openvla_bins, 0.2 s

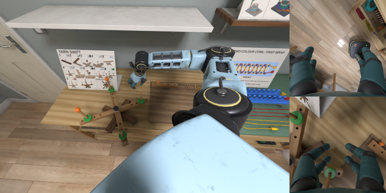R -55 -85 651, -19 35 92, 79 -49 36, 37, tips 19 -27 131, 19 26 131, -19 26 131, -19 -26 131. L -637 280 162, 0 58 82, 75 -54 38, 112, tips 19 66 131, 19 -66 131, -19 -66 131, -19 66 131. Base. Head -42 55. Camera 639, 0 -58 -82

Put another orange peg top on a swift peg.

141 116 147 126 140 145 83 128 128 128 128 128 128 128 128 128 128 128 128 128 128 128 128 128 128 255 128 128 128 128 128 128 128 128 128 128 128 128 128 128 128 128 128
